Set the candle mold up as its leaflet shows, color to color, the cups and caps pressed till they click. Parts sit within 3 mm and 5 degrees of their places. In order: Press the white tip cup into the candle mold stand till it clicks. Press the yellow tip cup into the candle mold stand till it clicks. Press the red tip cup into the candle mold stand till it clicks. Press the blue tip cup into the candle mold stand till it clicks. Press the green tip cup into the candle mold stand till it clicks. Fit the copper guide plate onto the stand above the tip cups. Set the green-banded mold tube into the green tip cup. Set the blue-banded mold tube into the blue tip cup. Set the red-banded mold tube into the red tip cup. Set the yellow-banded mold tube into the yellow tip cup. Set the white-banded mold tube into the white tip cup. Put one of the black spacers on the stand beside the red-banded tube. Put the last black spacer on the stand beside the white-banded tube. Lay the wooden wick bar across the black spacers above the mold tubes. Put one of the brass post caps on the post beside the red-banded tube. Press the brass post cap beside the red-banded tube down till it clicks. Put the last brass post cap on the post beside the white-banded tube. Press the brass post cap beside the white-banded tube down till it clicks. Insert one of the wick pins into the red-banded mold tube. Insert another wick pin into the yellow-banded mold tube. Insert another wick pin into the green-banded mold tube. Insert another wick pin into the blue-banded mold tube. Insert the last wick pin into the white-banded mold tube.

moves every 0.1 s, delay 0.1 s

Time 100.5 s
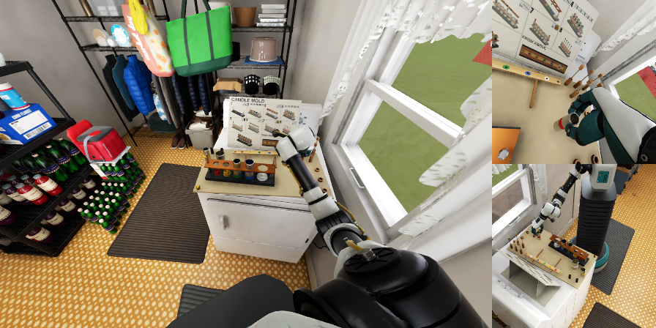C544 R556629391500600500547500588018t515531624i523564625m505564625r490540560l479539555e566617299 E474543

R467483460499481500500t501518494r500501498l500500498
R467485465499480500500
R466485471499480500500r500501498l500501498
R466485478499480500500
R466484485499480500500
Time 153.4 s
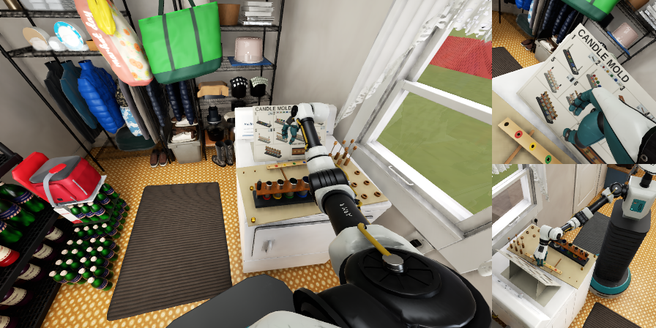C544 R556621421498600502464497593035t515522625i524572626m506572625r490540566l479539559e565593319 E474543

hold
hold
hold
R504504500
hold
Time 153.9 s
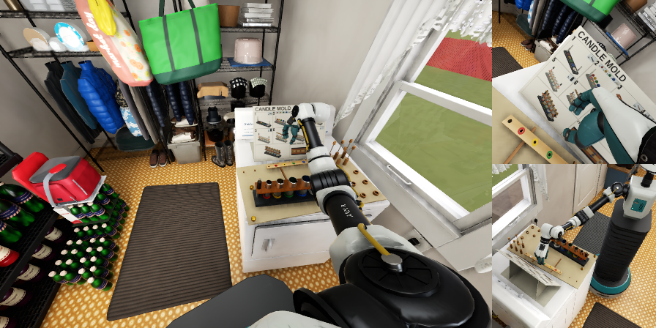C544 R557620422498600503464496593035t515522625i524572626m506572625r490540566l479539559e568593321 E474543

hold
hold
hold
R510511493500502500500
R519522488499505500500
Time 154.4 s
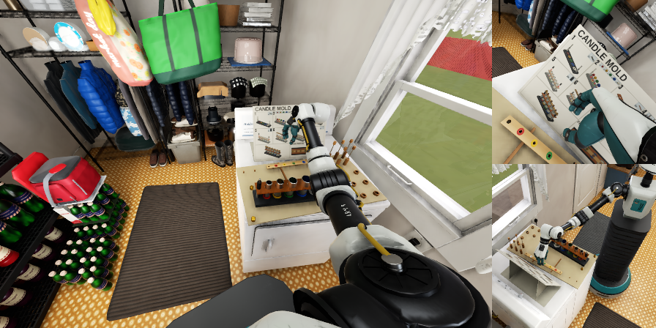C544 R557621422498600503464497593035t515522625i524572626m506572625r490540566l479539559e567593320 E474543

R528535484498508499500
R531541483499509499500
R529543484499508499500
R524540487499507500500
R515532492
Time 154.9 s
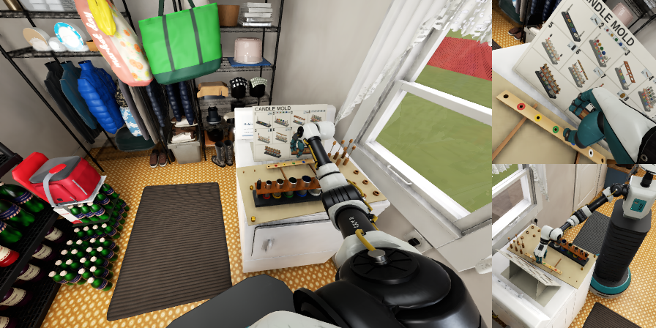C544 R569638415500600501477499597035t515522625i524572626m506572625r490540566l479539559e576601311 E474543

R507524496499502500500
R502513498
hold
hold
hold
R503502499
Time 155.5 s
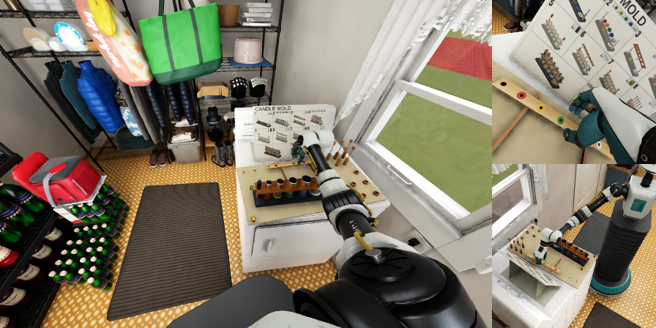C544 R572646413500600500480500598035t515522625i524572626m506572625r490540566l479539559e577604309 E474543

R502504499
R502511499
R502518498
R502519498
R502516498501501500500
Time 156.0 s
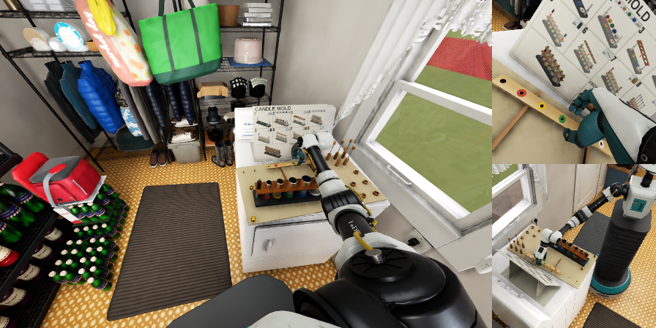C544 R572649413500600500480500598035t515522625i524572626m506572625r490540566l479539559e576604309 E474543

R502510499
hold
hold
R502501499
hold
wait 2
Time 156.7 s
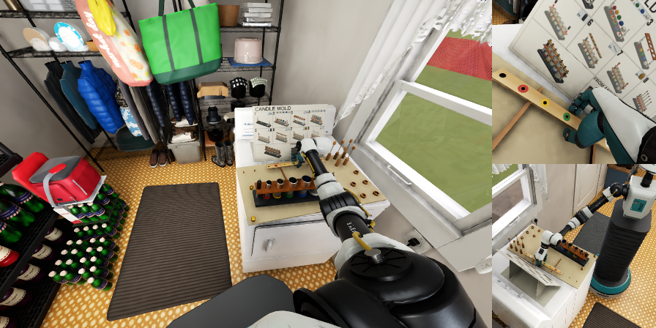C544 R572653413500600501481499598035t515522625i524572626m506572625r490540566l479539559e575606308 E474543

R503502497
R504502495
R504503495
hold
hold
hold
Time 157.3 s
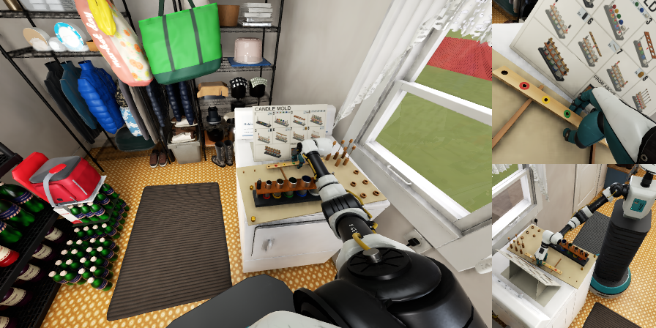C544 R573653412500600501481499598035t515522625i524572626m506572625r490540566l479539559e577606307 E474543

Rt500509500i500491500m500492500
Rt500512500i500488500m500488500
Rt500508500i500492500m501492500
Rt500504499i499498499m500499499
Rt501511496i499497498m500499498r500500497l500500498
Rt501516494i499494497m500496497
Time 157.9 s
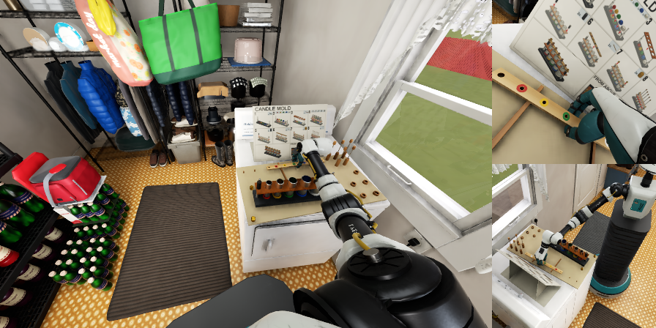C544 R572653412500600501481499598021t515528625i524564626m506565626r490540566l479539559e577606307 E474543

Rt501514496r500500497l501500497
Ri499491498m500493498r500500497
Rl501501498
Rr500500497l500500498
Rt502514496r500500497l500500498
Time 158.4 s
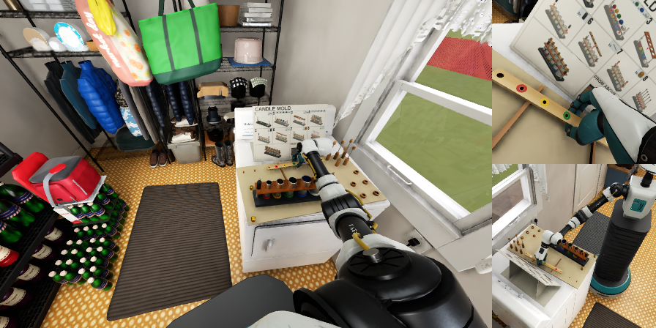C544 R572653412500600501481499598019t515530624i524564625m507565625r490540561l479540555e577606307 E474543

R502501499
R502491498i499493498r500501497l500501498
R501477497500499501500
R499462494500498501500
R496453489500496500500r499501499l500501499
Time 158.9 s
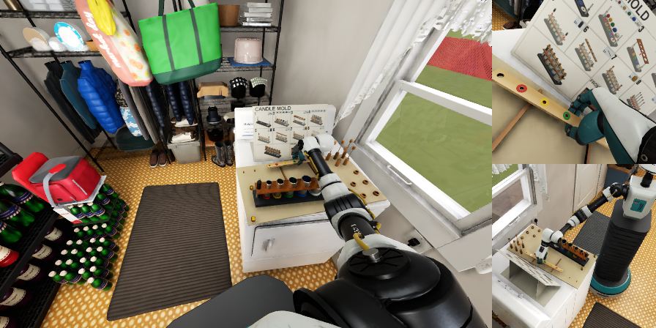C544 R572647411500600501480499598019t515530624i524564625m507565625r490541557l479540553e579606306 E474543

R492451483499494500500
R488452479499493500500
R487457476500492500500m499494498r500501499l500501499
R487463476500491501500
R490472478499493501500
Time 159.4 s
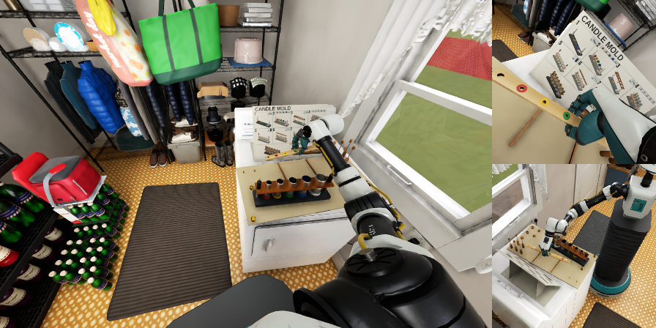C544 R564620402500600501467499594019t515530624i524564625m506565625r490542556l478542551e593599302 E474543

R495481484500495501500
R499491490500497500500
hold
hold
R504503498500500501500
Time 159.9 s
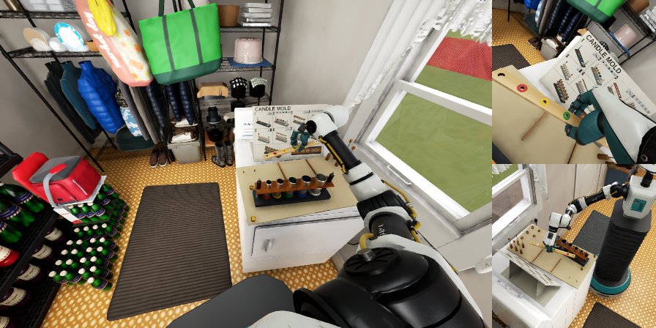C544 R561614398501600500462500593019t515530624i524564625m506565625r490542556l478542551e597596302 E474543

hold
hold
hold
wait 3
R504502498 B499502499
B499509493
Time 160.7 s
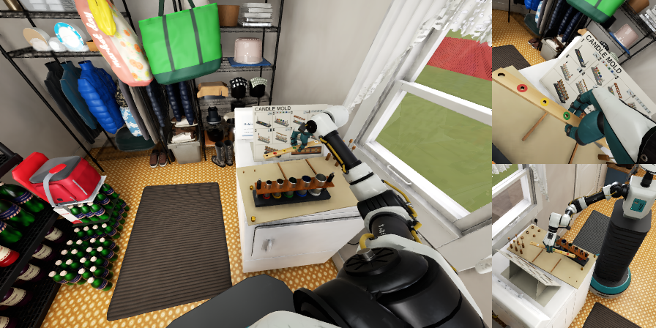C544 R561614398500600500462500593019t515530624i524564625m506565625r490542556l478542551e597595301 E474543

B499521485
B499534475
R500500495 B499544468
B499553462
B500557459
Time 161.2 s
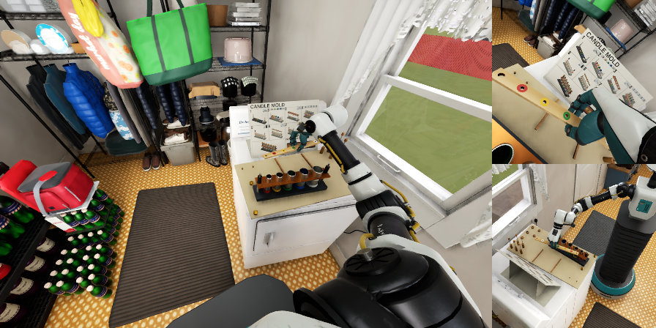C544 R560614398500600500462500593019t515530624i524564625m506565625r490542556l478542551e596596305 E474543

R505503500 B500558458
B500556459
B499551463
R502503503 B498541470
R495509516 B498531477
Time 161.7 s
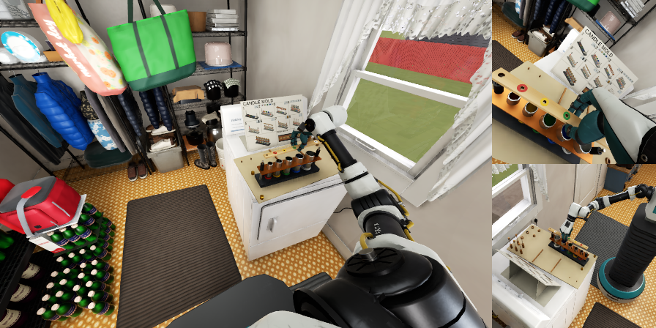C542 R560612405499600502462498593019t515530624i524564625m506565625r490542556l478542551e587598317 E474543

R492510521 B500518487
hold
hold
R507499503
R504497501
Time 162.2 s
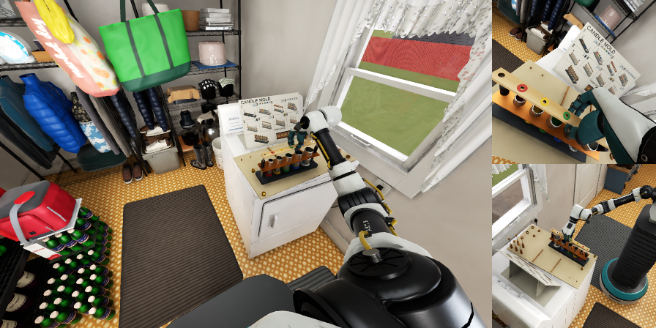C543 R559615405500600500462500593019t515530624i524564625m506565625r490542556l478542551e584599314 E474543

hold
hold
hold
hold
hold
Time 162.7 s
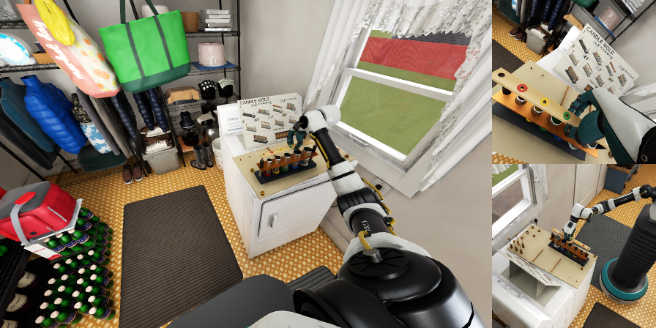C542 R557614406500600500462500593019t515530624i524564625m506565625r490542556l478542551e583599316 E474543

hold
R500504508
R497507511501501501500
R496509511
R499510508
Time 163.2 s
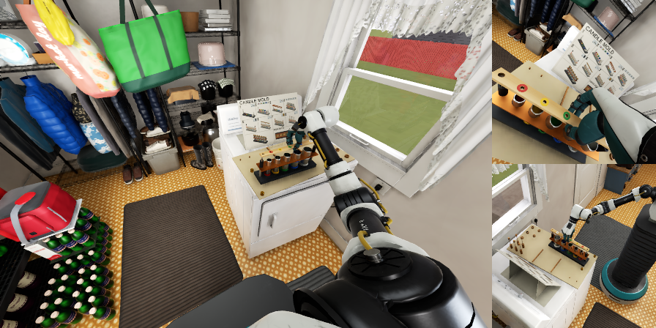C542 R556615407499600501463498593019t515530624i524564625m506565625r490542556l478542551e580600317 E474543

R502510506
R503511504
R502511504
R501511504
hold
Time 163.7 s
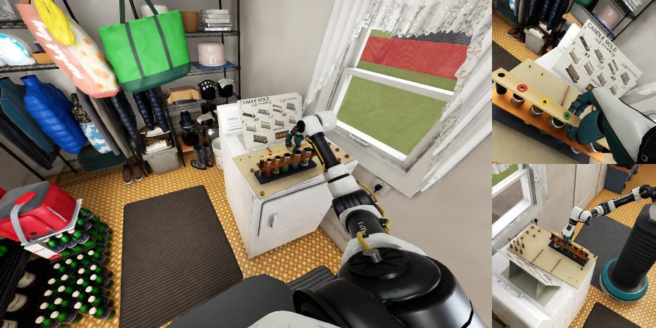C542 R556620408499600501463498593019t515530624i524564625m506565625r490542556l478542551e580602316 E474543

R501505505
hold
hold
hold
hold
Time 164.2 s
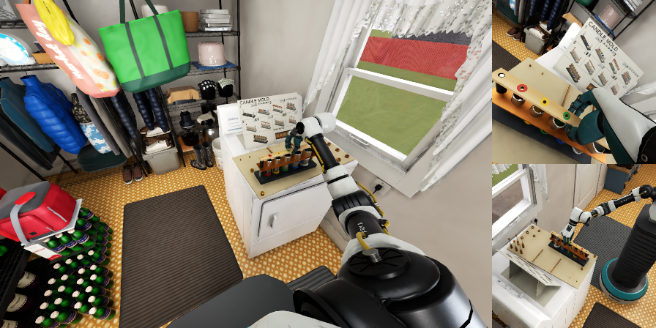C542 R556621408499600501463498593019t515530624i524564625m506565625r490542556l478542551e580602315 E474543

hold
R501502506
R500502508
hold
hold
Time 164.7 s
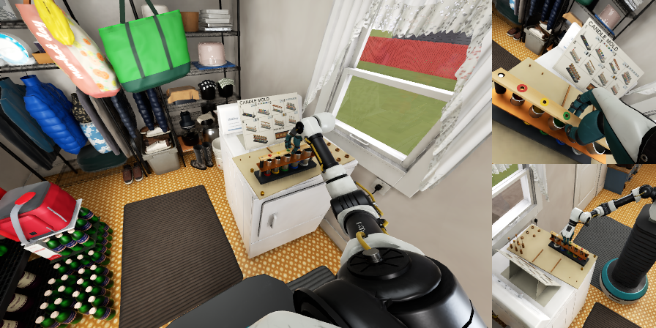C542 R556621408499600501463499593019t515530624i524564625m506564625r490542556l478542551e579602316 E474543

hold
R501504506
R501507506
R501509505
R501509505499501499500
R502507505
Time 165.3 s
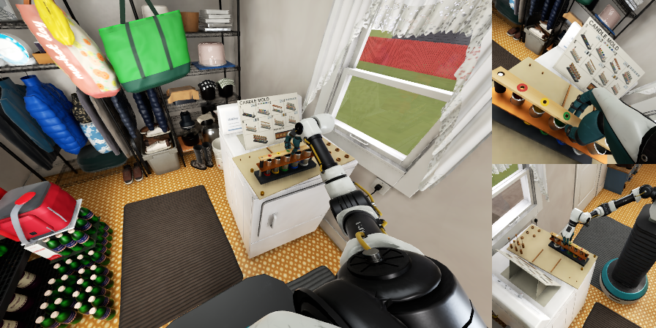C542 R556623409499600501463498593019t515530624i524564625m506564625r490542556l478542551e578603316 E474543

hold
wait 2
Rt501507498i499497499m500497499
R501502505t500499500i500499500m500499500
R501501505t500498500i500502500m500502500
R501498505t500496500i500504500m500504500
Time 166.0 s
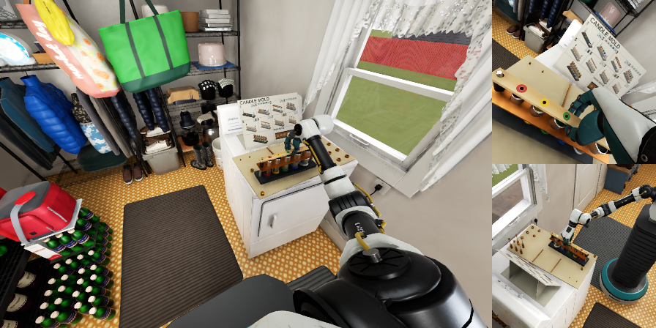C542 R556624408500600501464499593021t515528624i524564625m506565625r490542556l478542551e578603316 E474543

R501487505t500494500i500508500m500508500r500499502l500499501
R500477505500501500500t500494500m500505500r500497503l501498505
R500481505t500496500i500504500m500503500r500498506l500499503
Rt500499500l501499505
R501501505500500500500r500500503l501499504
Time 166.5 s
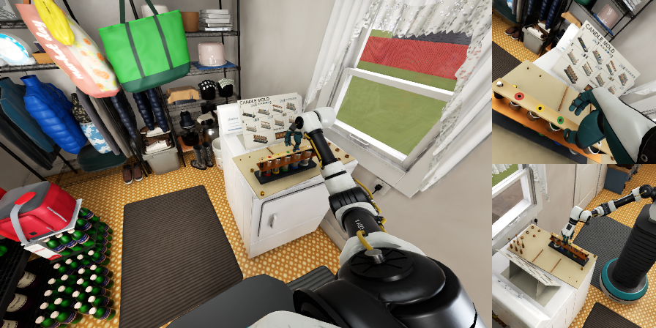C542 R556616409500600501464499593035t515522624i524572625m506571625r490540560l478540555e578601318 E474543

Rr500500502
Rr500500502l500499502
Rr500500502l500500502
Rr500500502
Rt500496501i499505501m500496498
Rt500486502i497516502m499483487
Rt500475500i495526500m499474469
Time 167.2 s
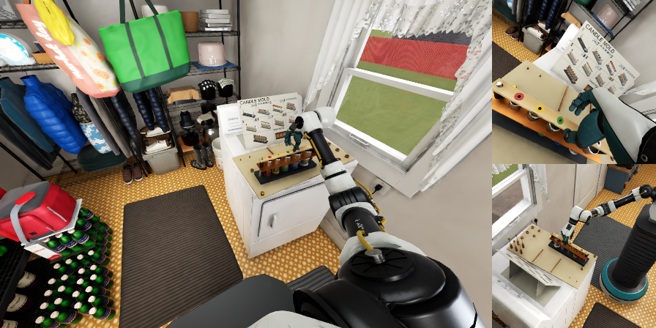C542 R556616409500600501464499593037t515520625i523575626m506569624r490540565l478539560e578601318 E474543

Rt501472498i495527498m500477460r500500501
Rt500479497i494518496m501489468
Rm501498481
Rt500496499m501500491
Rm500500495
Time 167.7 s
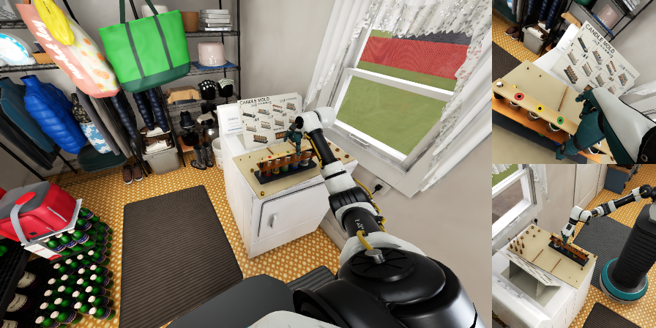C542 R556616409500600501464499593070t515489623i516605624m506543579r490540566l479539560e577601318 E474543

Rt500503501i500495502
R490497511500505497500t500511501i500481502m500500499
R476490519500512494500t500511501i500482501
R464494524501517492500t500513500i500488500
R461505525501518491500t500511500i500490500
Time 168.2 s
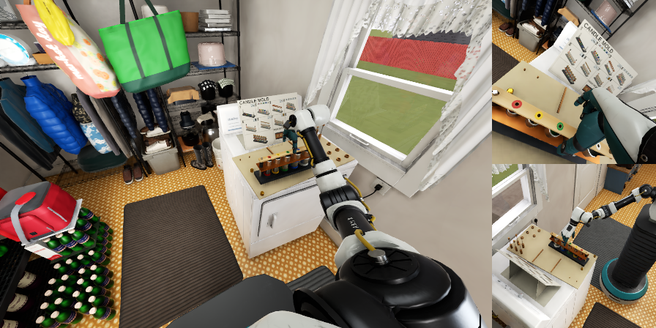C542 R551614411504600501471500596054t515497625i515589626m506543574r490540566l479539560e567602322 E474543

R460514520501518491500t500512500i500487500
R462515514501518491500t500513500
R462516507500518490500t500512500i500489500
R462516501500518490500t500510500i500495500
R460517494499518490500t500509500i500495500
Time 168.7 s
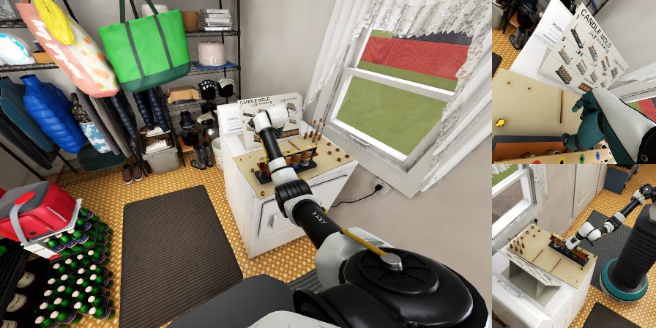C542 R531620417521598497506501600026t515517624i515572626m506543574r490540566l479539560e532602326 E474543

R460518488499518491500t500500499i500496499
R462524485498516491500t500501500i500498500
R466533484498515492500t500501500i500498500
R475542489498512494500t501509499i501493499m500500498r500501498l500500498
R483546496499507496500t500501500i500499500m500501500r500501500l501500500
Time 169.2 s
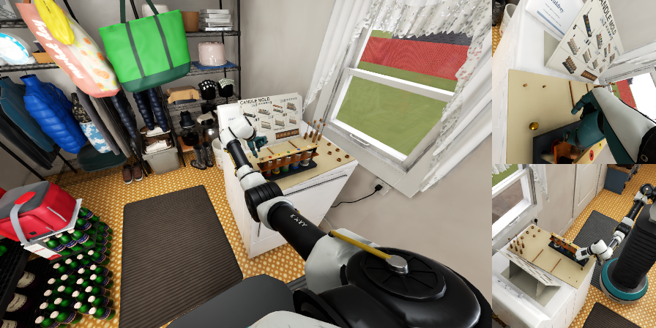C542 R513631409533594487535500593019t515522624i515568625m506543574r490540566l479539560e514600321 E474543

R492541501t500505499i500495499m500500499r500500499l500500499
R496530504t499499501i499504501m500500501r500500501l500500501
R498518504500500500500
hold
hold
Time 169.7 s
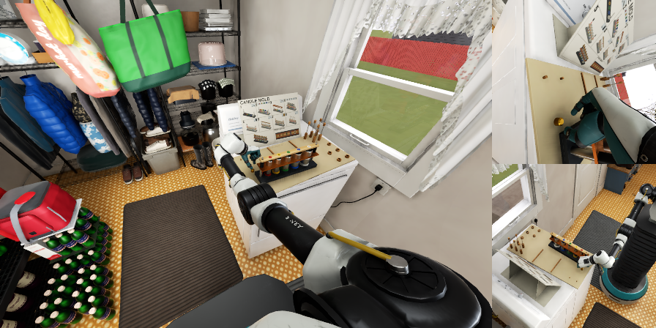C542 R510646407534593485540500592016t515525625i515568626m506543574r490540566l478539560e513600320 E474543

R499503505
hold
hold
R499512505
R499521504
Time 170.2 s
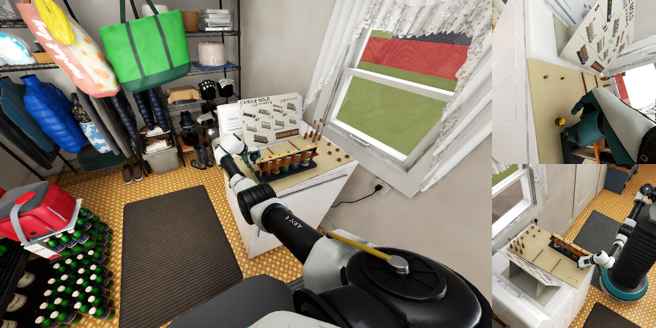C542 R510646407534593485540500592016t515524625i515569626m506543574r490540566l478539560e513600321 E474543

R499523504
R499518504
R498511505
R498507505500500500500
hold
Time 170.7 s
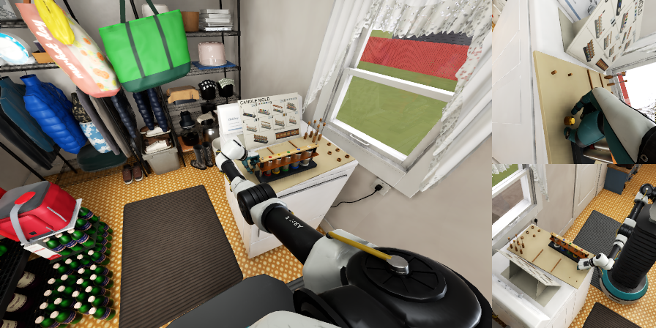C542 R510653407534593485540500592016t515524625i515569626m506543574r490540566l478539560e513600321 E474543

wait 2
Rt500512500i501488500
Rt501507499i501494499l501500499
Rt500505499i500494499l501500500
Rt500503499i500495499
Rt500509498i501489498m500500498r500500499l500500499
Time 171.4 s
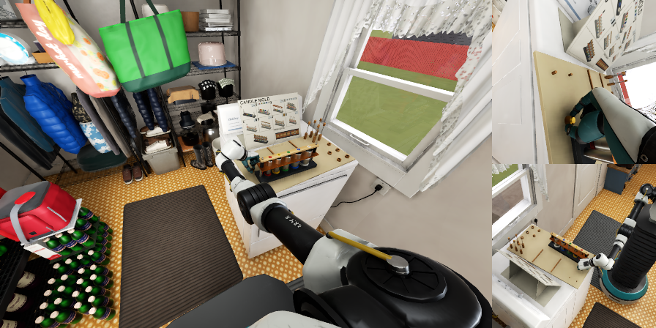C542 R510653407534593485540500592007t515531624i516562625m506544574r490540566l479539559e513600321 E474543

Rt501515496i502485495m500500497r500500497l500500497
R499495506500499500500t502517495i503484494m500500497
R500482507500496500500t502518494m500500497r500500497l501500497
R502470510500492499500m500500497r500500497
R503463513500487499500m500500497l501501498
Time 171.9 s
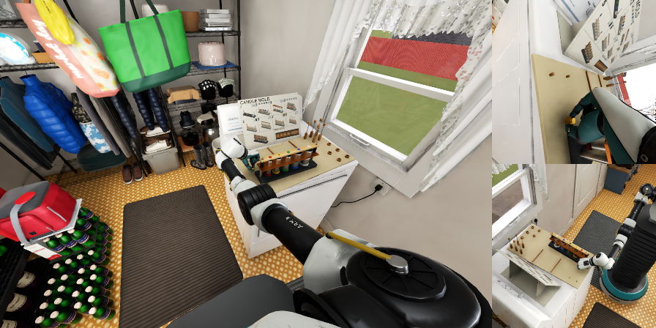C542 R510649407534593486538500592004t514532624i516559625m506544571r490540563l479539557e513601320 E474543

R505460513499483500500t502516495m500500497r500500497l500500498
R506461509499481500500
R507463501500481500500t503516495m500500497r500501497l500500498
R508465492500481500500
R510464482500481500500t503517495m500500497r500501498l500501498
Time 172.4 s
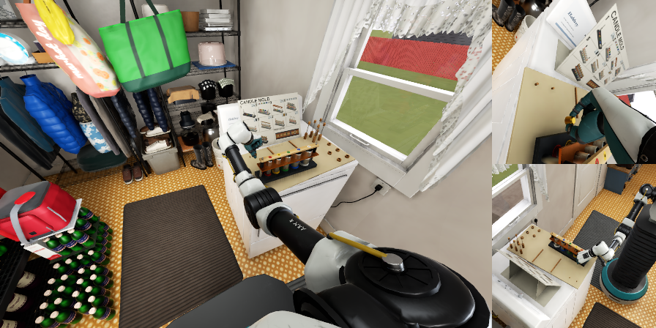C542 R513629410537593496511500599004t514532624i516559625m506544567r490540559l479540554e518605319 E474543

R512464474500481499500
R512468469500482499500m500501498r499501498
R512475469499484500500
R509489476499488500500r499501499l500501499
R505504489499493500500
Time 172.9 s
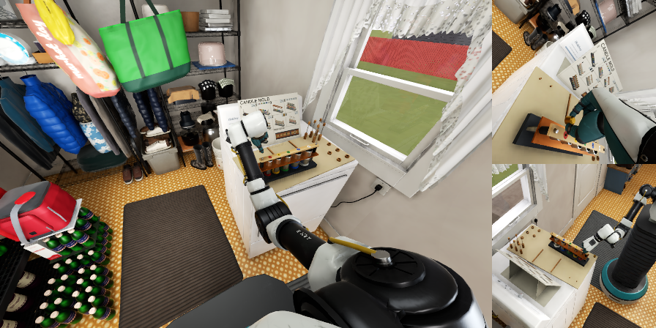C542 R519611397537593508478500598005t515532624i516559625m507545563r490542556l479541552e526614313 E474543

R502512498
hold
hold
R499502503
hold
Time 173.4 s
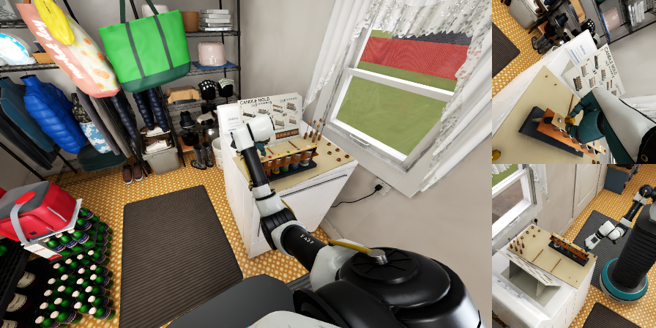C542 R520613393536593510472501596005t515532624i516559625m507545563r490542556l478542551e529617311 E474543

hold
hold
hold
R499503504
hold
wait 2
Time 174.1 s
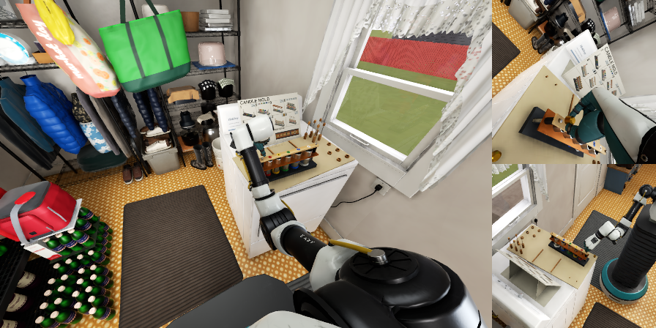C542 R520613393536593510473501596005t515532624i516559625m507545563r490542556l478542551e529617311 E474543

R501506503500499500500
R502510503499498500500
R502513503
R501514503
R500513503
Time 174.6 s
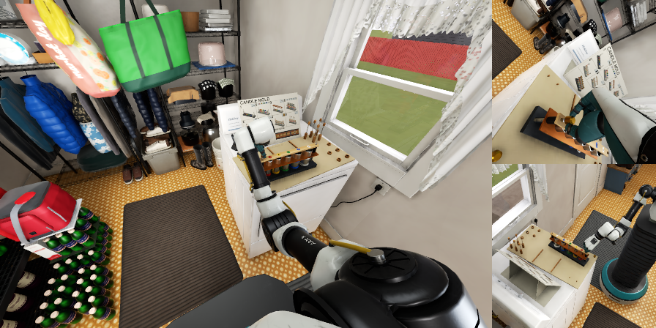C542 R520617393536593509471501596005t515532624i516559625m507545563r490542556l478542551e531619310 E474543

R499511503
hold
R500504503
hold
hold
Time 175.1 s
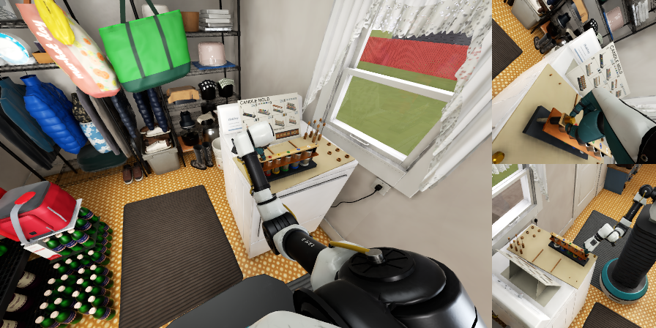C542 R520619393536593509471501596005t515532624i516559625m507545563r490542556l478542551e531620309 E474543

Rt502509498i501492498
Rt499500500i500500501
R500501503t500498500i500502500
R500499503499500500500t500496499i500504499
R500493504499500501500t500493500i499508499m500500502r500499502l500499501
